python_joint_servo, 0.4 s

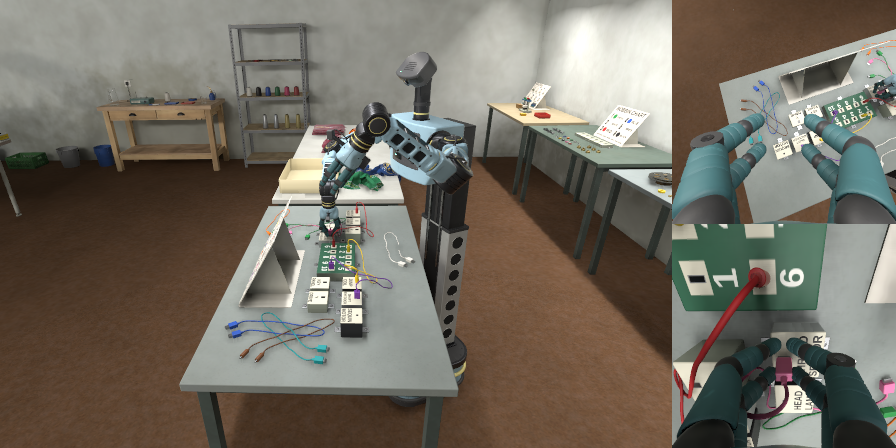R joints 54 43 -86 106 -121 84 -90, 383 -169 73, -6 -9 -99, 90 -43 -1, 4, tips 19 -10 132, 19 10 131, -19 14 132, -19 -15 132. L joints 86 57 -46 71 -88 99 -119, 574 362 504, 39 -40 -83, -71 -70 0, 40, tips 19 28 131, 19 -28 131, -19 -28 131, -19 28 131. Torso joints 812. Base. Camera 977 1372 888, -34 -84 -43, -92 38 -2
right.servo_j([0.938, 0.758, -1.497, 1.846, -2.106, 1.462, -1.570])
right.gripper.move(0.004)
right.move_thumb(0.019, -0.010, 0.132)
right.move_index(0.019, 0.010, 0.131)
right.move_middle(-0.019, 0.014, 0.132)
right.move_ring(-0.019, -0.015, 0.132)
left.servo_j([1.508, 0.990, -0.800, 1.242, -1.531, 1.730, -2.084])
left.gripper.move(0.040)
left.move_thumb(0.019, 0.028, 0.131)
left.move_index(0.019, -0.028, 0.131)
left.move_middle(-0.019, -0.028, 0.131)
left.move_ring(-0.019, 0.028, 0.131)
torso.move(0.812)
base.move(0.000, 0.000, 0.000)

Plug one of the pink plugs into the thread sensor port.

right.servo_j([0.929, 0.749, -1.501, 1.828, -2.115, 1.443, -1.574])
right.move_middle(-0.019, -0.024, 0.108)
right.move_ring(-0.019, 0.024, 0.107)
left.servo_j([1.510, 0.987, -0.801, 1.237, -1.533, 1.731, -2.086])
